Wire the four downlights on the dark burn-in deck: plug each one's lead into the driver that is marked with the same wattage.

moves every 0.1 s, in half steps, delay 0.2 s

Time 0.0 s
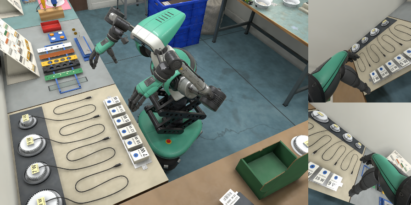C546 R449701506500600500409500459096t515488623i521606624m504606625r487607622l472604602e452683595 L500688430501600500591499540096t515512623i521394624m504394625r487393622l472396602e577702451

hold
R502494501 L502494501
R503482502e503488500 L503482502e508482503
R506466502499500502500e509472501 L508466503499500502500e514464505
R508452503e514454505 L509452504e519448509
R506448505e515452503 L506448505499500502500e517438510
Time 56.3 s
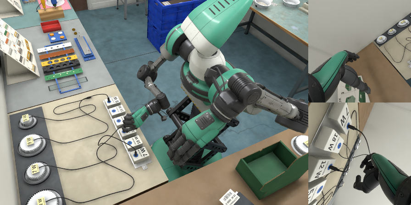C546 R473739445411542519479500402014t517527606i517568608m506543574r490540566l478539559e502740536 L533646348501600500590499543096t515512623i521394624m504394625r487393622l472396602e619646380

R436498581490498462500
R439498580490494462500
R441498579492490462500
R444498577492486462500
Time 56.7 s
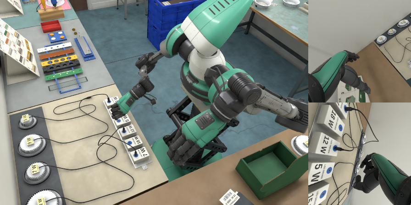C546 R460739461426565516479500402014t517527606i517568608m506543574r490540566l478539559e499736554 L533646348501600500590499543096t515512623i521394624m504394625r487393622l472396602e619646380

R443498575494482463500
R445498573494480465500
R446498572496478465500
R446500570498476466500
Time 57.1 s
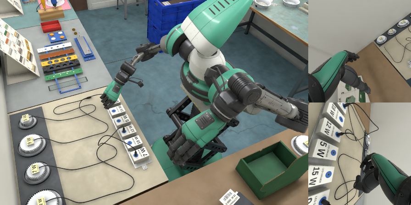C546 R449740475444582506490501400014t517527606i517568608m506543574r490540566l478539559e498726572 L533646348501600500590499543096t515512623i521394624m504394625r487393622l472396602e619646380

R447498568499476466500
R447500568501474467500
R447500566501474469500
R447500568503472470500
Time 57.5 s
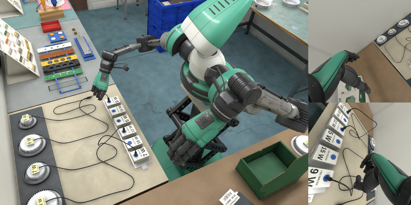C546 R438740489463593498507501400014t517527606i517568608m506543574r490540566l478539559e497717580 L533646348501600500590499543096t515512623i521394624m504394625r487393622l472396602e619646380

R446502570504472472500
R443506573506470473500
R443518573508472473500e450470444
R447542568509474476500
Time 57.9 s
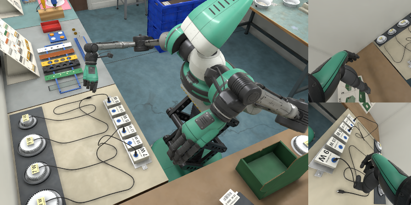C546 R427741503483598495526500404014t517527606i517568608m506543574r490540566l478539559e492714576 L533646348501600500590499543096t515512623i521394624m504394625r487393622l472396602e619646380

R453566559508478479500
R472584540505486489500
R486586521505494497500
R495578509
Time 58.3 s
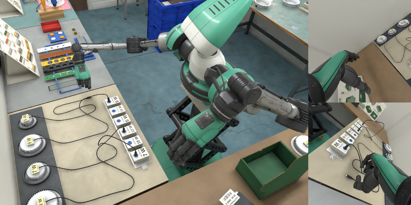C546 R417750515500600498543498410014t517527606i517568608m506543574r490540566l478539559e482709563 L533646348501600500590499543096t515512623i521394624m504394625r487393622l472396602e620646380

R499560504
R500534500
R500514500
hold
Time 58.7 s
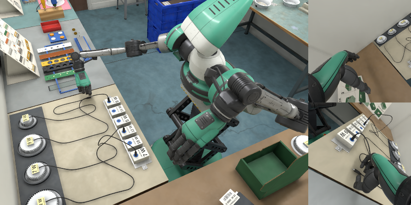C546 R416765517500600500544499410014t517527606i517568608m506543574r490540566l478539559e481711557 L533646348501600500590499543096t515512623i521394624m504394625r487393622l472396602e620646380

hold
hold
R497508489500502500500
R492520477
R493530475
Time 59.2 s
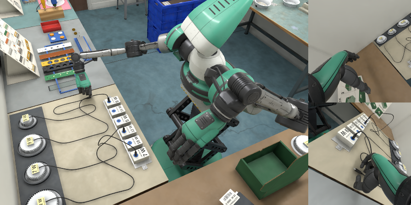C546 R416765517500600500544500410014t517527606i517568608m506543574r490540566l478539559e482711557 L533646348501600500590499543096t515512623i521394624m504394625r487393622l472396602e620646380

R493534481
R497530491
R499522496
R500512500
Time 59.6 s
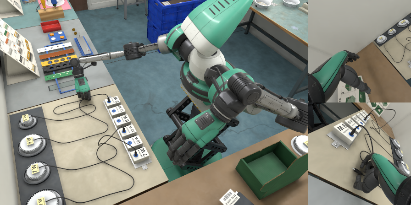C546 R415771513500600500543500410014t517527606i517568608m506543574r490540566l478539559e480711551 L533646348501600500590499543096t515512623i521394624m504394625r487393622l472396602e619646380

hold
hold
hold
R499502502t500502501i500498501
R499500502t500504501i500496501
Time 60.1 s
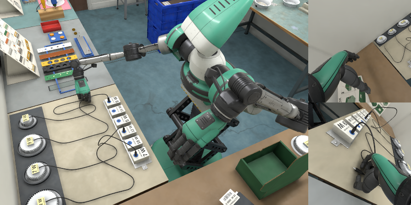C546 R415774512500600500543500410014t517527606i517567607m506543574r490540566l478539559e480711549 L533646348501600500590499543096t515512623i521394624m504394625r487393622l472396602e620646380

Ri500495500
Rt501503500i501495500
Ri501495500
Rt500502500i500495501
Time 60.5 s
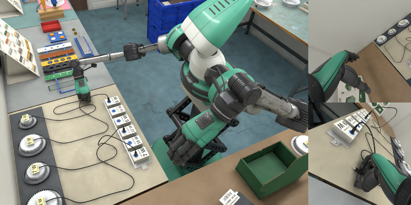C546 R415773512500600500543500410008t517530607i518564608m506543574r490540566l478539559e480711549 L533646348501600500590499543096t515512623i521394624m504394625r487393622l472396602e620646380

Rt500502500i500495501
Rt500503500i500495500
Rt500503500i501495500
Rt501502498i501496498
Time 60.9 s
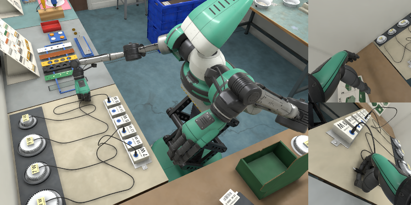C546 R415773512500600500543500410003t517533607i518558608m507543574r490540566l478539559e480711549 L533646348501600500590499543096t515512623i521394624m504394625r487393622l472396602e620646380

Rt501511493i502489493m500500498r500500498l501500498
R500498500t502519488i503483487m500500497r500500497
R500480500t502520488i504482487m500500497l501500497
R500460500500502500500t503520489i505481487m500500497r500500497
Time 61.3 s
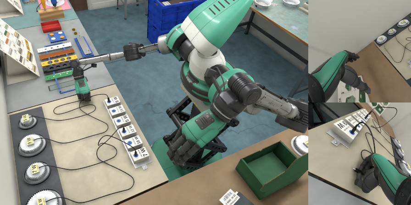C546 R415774512500600500543500410000t518534605i519555607m507543573r490540565l479539558e480711549 L533646348501600500590499543096t515512623i521394624m504394625r487393622l472396602e620646380

R502440501498506506500i504480487m500500497r500500497l501500498
R504428499495510511500m500500497l500500498
R504426501493518517500m500500497r500500497l500500498e530508582
R507430498491524522500e537504586
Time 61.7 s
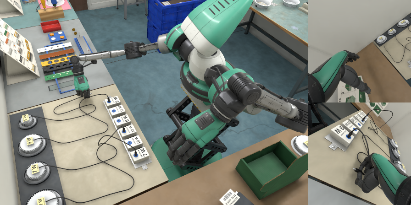C546 R415765512497600499541501409000t517536605i519555608m507543569r490540561l479539555e481711553 L533646348501600500590499543096t515512623i521394624m504394625r487393622l472396602e620646380

R512438493492526527500i505481485m500500497r500501497l500501498
R518440489492526529500
R524450482493526529500
R528456477495526530500m500501498r500501498l500501498
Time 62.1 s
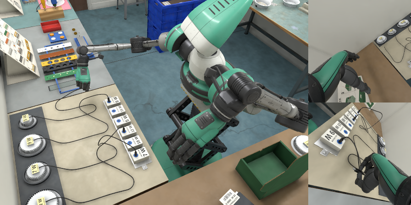C546 R416751511481598496525501403000t517536605i519555608m507543566r490541558l479540553e488713570 L533646348501600500590499543096t515512623i521394624m504394625r487393622l472396602e619646380

R531464472497524530500
R535470466497522530500
R540480464499520533500m500501499r499502499
R543486460500520535500
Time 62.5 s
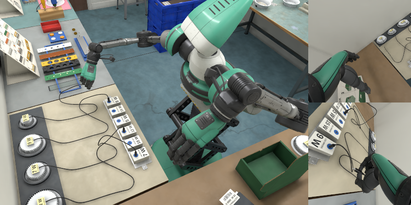C546 R421742507460592498507501400000t517536605i519555608m507544563r490542556l478541551e497711584 L533646348501600500590499543096t515512623i521394624m504394625r487393622l472396602e619646380

R545492459502518536500
R546496457502514536500
R547500455504512537500
R547502455503508538500
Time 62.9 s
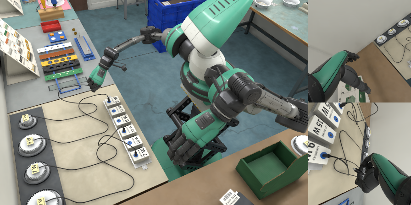C546 R429739499440580505493501400000t517536605i519555608m507545563r490543556l478541551e502708591 L533646348501600500590499543096t515512623i521394624m504394625r487393622l472396602e619646380

R546502455505504541500
R547502455507502542500
R546500455507498540500
R548500456505494539500
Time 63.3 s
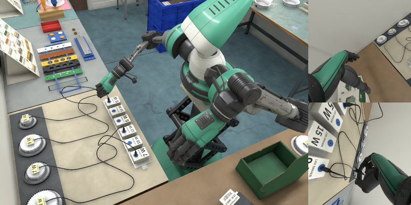C546 R438739491421561509488500401000t517536605i519555608m507545563r490543556l478541551e506715590 L533646348501600500590499543096t515512623i521394624m504394625r487393622l472396602e619646380

R548502458505490539500
R550504456505488539500
R550502456503486538500
R551502455501484538500
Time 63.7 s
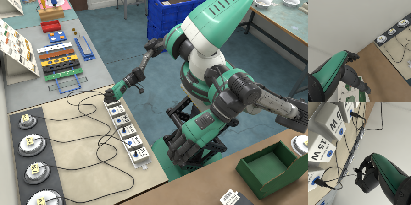C546 R447738482408537507492500400000t517536605i519555608m507545563r490543556l478541551e511727585 L533646348501600500590499543096t515512623i521394624m504394625r487393622l472396602e619646380

R551502453502482536500
R551504453502482534500
R548502458500484529500
R539500466498488520500
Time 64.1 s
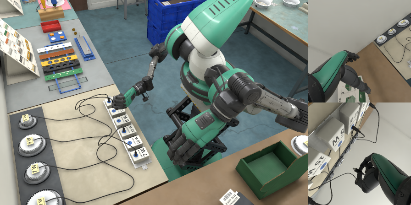C546 R458738473401513497503500400000t517536605i519555608m507545563r490543556l478541551e519734582 L533646348501600500590499543096t515512623i521394624m504394625r487393622l472396602e620646380

R523500480499492512500
hold
Rt503519489i505480484
hold
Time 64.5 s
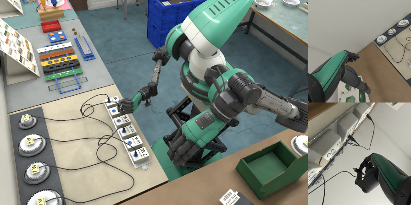C546 R465737467401500490510500401000t517536605i519555608m507545563r490543556l478541551e524739579 L533646348501600500590499543096t515512623i521394624m504394625r487393622l472396602e620646380

R500498500
hold
hold
hold
R498520493498500499500
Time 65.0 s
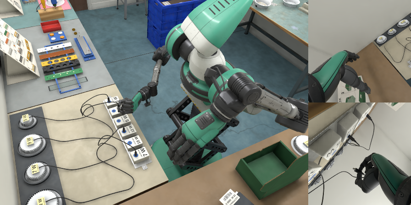C546 R464737467401500489511500401000t517536605i519555608m507545563r490543556l478541551e524739579 L533646348501600500590499543096t515512623i521394624m504394625r487393622l472396602e620646380

R495540488497500497500
R493554488495500496500e516518482
R497554491e517516486
R499550496498500499500e515512490
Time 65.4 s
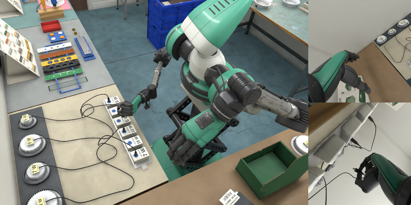C546 R464742465401501490510498401000t517536605i519555608m507545563r490543556l478541551e526740578 L533646348501600500590499543096t515512623i521394624m504394625r487393622l472396602e620646380

R501538498
R500522500
hold
hold
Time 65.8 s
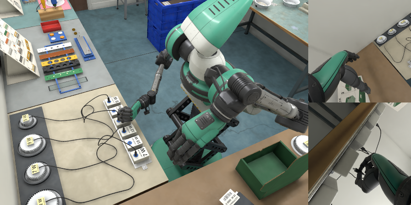C546 R463751464401501490510497401000t517536605i519555608m507545563r490543556l478541551e529743576 L533646348501600500590499543096t515512623i521394624m504394625r487393622l472396602e619646380

hold
hold
Rt503519490i505480483
hold
